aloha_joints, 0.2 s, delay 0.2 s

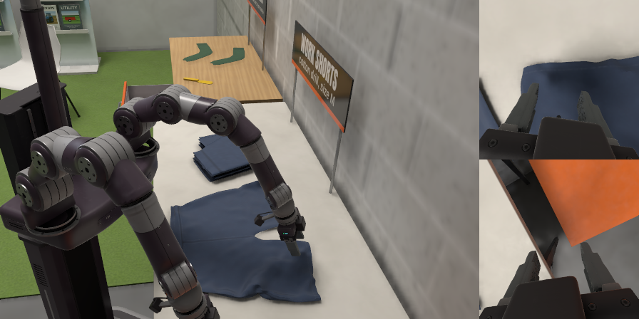R joints 13 38 24 88 26 18 -52, 533 -263 962, 27 8 -96, 27 -96 0, 61. L joints 0 61 17 70 -40 18 43, 597 231 872, 28 20 -94, 13 -98 -17, 58. Torso joints 799. Base. Camera 813 -805 1857, -32 78 -54, 92 39 2
[-0.004, 1.069, 0.303, 1.227, -0.700, 0.317, 0.757, 0.62, 0.220, 0.655, 0.423, 1.529, 0.452, 0.316, -0.912, 0.65, 0.799, 0.000, 0.000, 0.000]

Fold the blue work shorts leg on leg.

[-0.052, 1.098, 0.291, 1.167, -0.673, 0.343, 0.835, 0.62, 0.135, 0.588, 0.465, 1.655, 0.408, 0.248, -0.848, 0.62, 0.799, 0.000, 0.000, -0.001]
